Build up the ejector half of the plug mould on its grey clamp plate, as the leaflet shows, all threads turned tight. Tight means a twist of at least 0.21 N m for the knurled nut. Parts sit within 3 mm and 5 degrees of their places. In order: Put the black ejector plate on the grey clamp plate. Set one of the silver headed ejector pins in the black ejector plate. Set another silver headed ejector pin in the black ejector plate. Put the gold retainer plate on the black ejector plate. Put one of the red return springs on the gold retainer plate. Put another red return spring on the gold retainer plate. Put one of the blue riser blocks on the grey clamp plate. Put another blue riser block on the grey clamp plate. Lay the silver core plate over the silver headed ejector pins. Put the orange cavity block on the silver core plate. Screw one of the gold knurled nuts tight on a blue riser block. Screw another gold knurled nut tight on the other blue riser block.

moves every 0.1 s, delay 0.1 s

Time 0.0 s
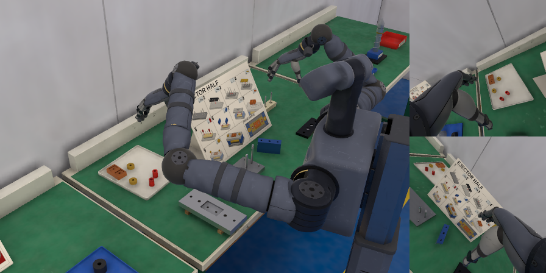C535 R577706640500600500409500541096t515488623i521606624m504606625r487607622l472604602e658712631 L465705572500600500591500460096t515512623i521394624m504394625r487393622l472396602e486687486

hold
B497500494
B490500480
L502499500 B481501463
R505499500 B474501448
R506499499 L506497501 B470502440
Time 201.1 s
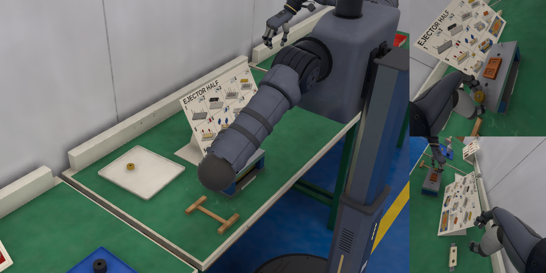C535 R575692694499600499407499464039t515520624i524574626m506574625r490540566l478539560e670646678 L518754568501600500528499404034t515478624i524429625m506429625r490460566l479461559e509677470

L499500500500450501500
L500500500499450501500
L501500499499464501500e538533518
L501501499499484501500
hold
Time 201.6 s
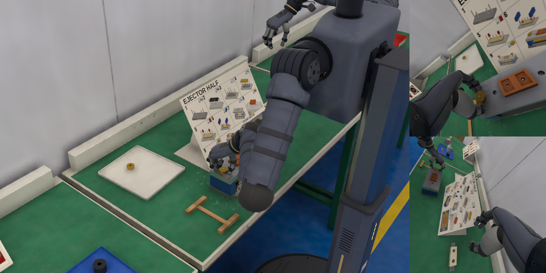C535 R575692694499600499407499464039t515520624i524574626m506574625r490540566l478539560e670646678 L518753568500600501588500452034t515478624i524429625m506429625r490460566l479461559e534699474

hold
hold
hold
hold
L501500500
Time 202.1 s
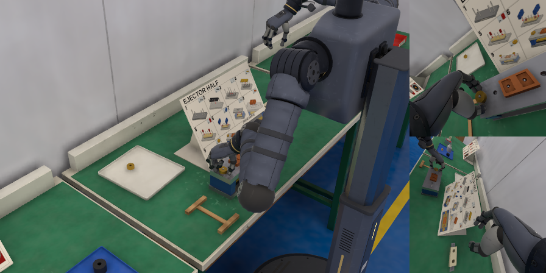C535 R575692694499600499407499464039t515520624i524574626m506574625r490540566l478539560e670646678 L518754567500600500588500452034t515478624i524429625m506429625r490460566l479461559e535700474

hold
hold
Lt500498500i500501500m500502500
Lt500495500i500505500m500505500
Lm500505500
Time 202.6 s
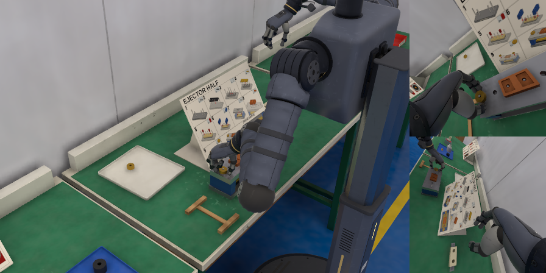C535 R575692694499600499407499464039t515520624i524574626m506574625r490540566l478539560e670646678 L518754567500600500588500452032t515477624i524430625m506430625r490460566l479461559e535700474

Lt500496500i500505500m500505500
Lt500501500i500502500m500505500
L500500500i499500500m500505500
Lt501493498i499503499m500502498
Lt502484496i499508498m500506497r500500498l500499498
Lt502483496i499508498m500507497r500500497l501500497
Li499508498r500500497l501499497
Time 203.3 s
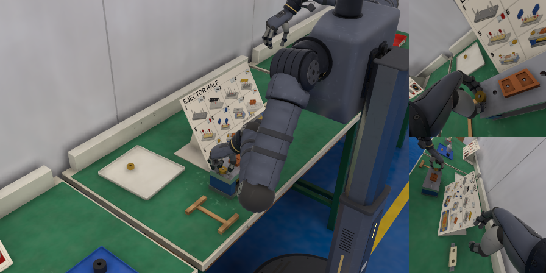C535 R575692694499600499407499464039t515520624i524574626m506574625r490540566l478539560e670646678 L518754567500600500588500452023t515473624i524434625m506436625r490460565l478461559e535700474

L499500501500501500500r500500497l501499498
L499500501500510500500t502485496i499509498r500500497l500500498
L499499501500523500500t502483496m499507497r500500497l500500498
L500500501500531500500t502482495m499508497r500500497l500500498
L500500500500533499500t502480494i498510497r500499497l500499498
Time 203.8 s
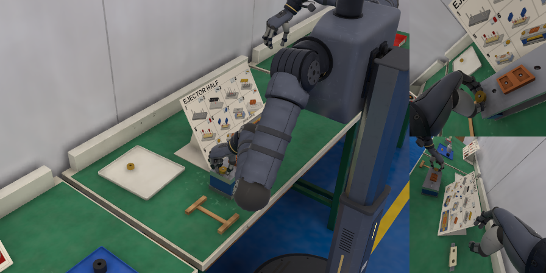C535 R575692694499600499407499464039t515520624i524574626m506574625r490540566l478539560e670646678 L517754568500600500579500438022t515473624i524435625m506437625r490460560l479460555e530695472

L500500500500534499500l500499498
L500500500500533499500t502479493i498511496m500508496l500499498
L500500500500533500500i499512496r499499499
L501500500501533500500l500499499
L501500500501533499500r500499499
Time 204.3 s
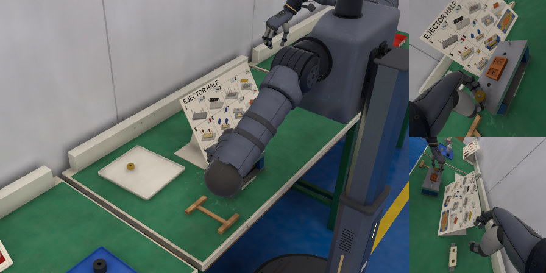C535 R575692694499600499407499464039t515520624i524574626m506574625r490540566l478539560e670646678 L517754568499600499527499404021t514472624i524434625m505437624r490459557l478459552e512680469

L501500500500533499500r500499499
L501499500500533499500
L501499499500533500500
L500500499500533500500
L501500499499534499500
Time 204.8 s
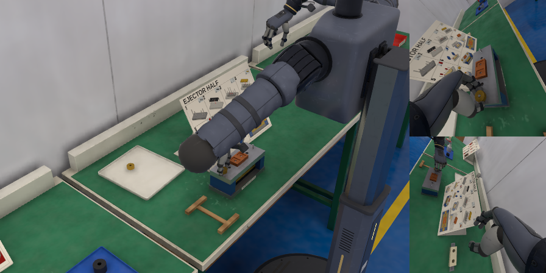C535 R574692694499600499407499464039t515520624i524574626m506574625r490540566l478539560e670646678 L517754568499600500465500406021t514471624i524434625m505437625r490458556l478458551e497668477

L501499499500534499500
L501499499500534499500
L501499499500534500500
L501499499499533500500
L501499498499523500500
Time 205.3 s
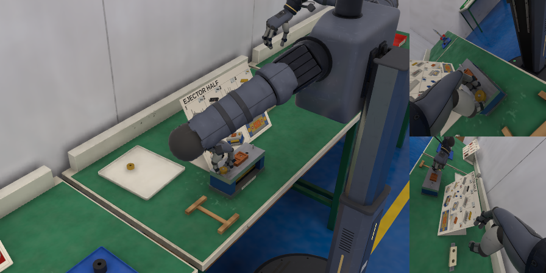C535 R574692695499600499407499464039t515520624i524574626m506574625r490540566l478539560e670646678 L517754568500600501417500445021t514471624i525434625m505436625r490458556l478458551e491669488

L501499498500510500500
hold
hold
L501498496499500500500t502487496i498509497m500506498
L501498495499499500500t501497500i500502500m500502500
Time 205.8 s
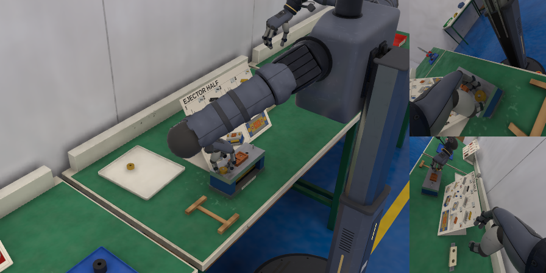C535 R575692695499600499407499464039t515520624i524574626m506574625r490540566l478539560e670646678 L517754568500600501407500463021t513471624i524434625m505436625r490458556l478458551e490670492

L501498495499495500500t501501500i500499500m500499500
L501498495500488500500t501502500i500498500m500499499
L501499496500473500500t501503500i500497500m500498499
L501500497500460500500t501504500i500496500m500498499
L500500498500457500500t500503500i500498500
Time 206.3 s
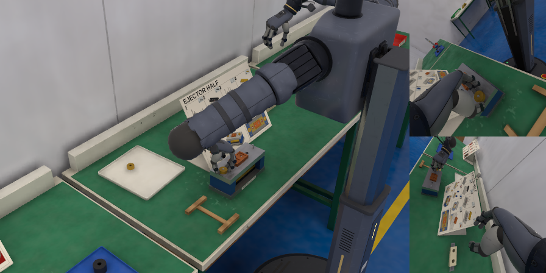C535 R575692695499600499407499464039t515520624i524574626m506574625r490540566l478539560e670646678 L518753567500600500417500445027t514473624i524431625m505431625r490458556l478458551e491668487

L500499500500459500500e515500474
L501499501501461500500e524511473
L501500500501463500500m500503499e528516474
L500499500501464500500
L500499500500462501500
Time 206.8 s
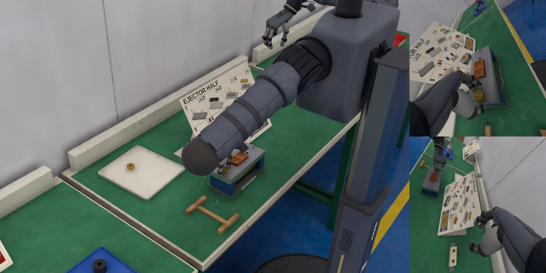C535 R574692695499600499407499464039t515520624i524574626m506574625r490540566l478539560e670646678 L518753567501600499476499403032t514476624i524429625m505429625r490458556l478458551e501671473

L500499500500459501500
L500499501501455501500m500502499
L499499501501452501500
L499499500500451501500
L499499499500450501500t500501500m501499501r500501502l500501501
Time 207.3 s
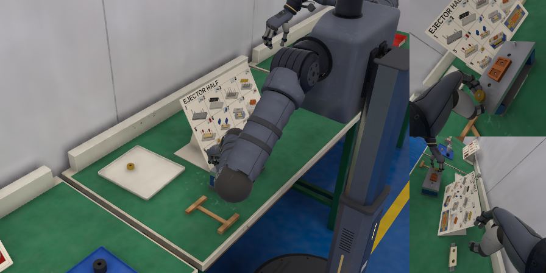C535 R575692694499600499407499464039t515520624i524574626m506574625r490540566l478539560e670646678 L518753567501600500551499414031t514476624i524429625m505431624r490458556l478458551e522687467

L500499499500461501500t501501500m501498501r500503503l501502505
L500499500500481501500m501498501r500501506l500501503
Lr500501504l501501505
Lm500499500r500500503l500501504
Li499500500m500499500r500500502
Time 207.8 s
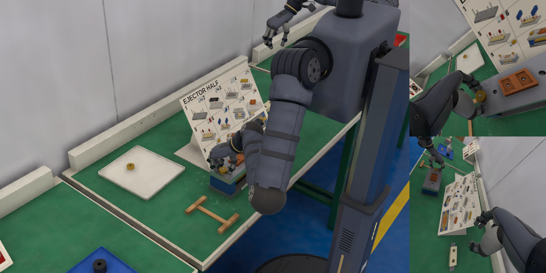C535 R575692695499600499407499464039t515520624i524574626m506574625r490540566l478539560e670646678 L518753567501600500588500452033t514477624i524429625m506430625r490460561l478460555e541701473

Lr500500502
Lr500500502l501500501
L500500501r500500502l501500501
L500500502r500500502
L499500502
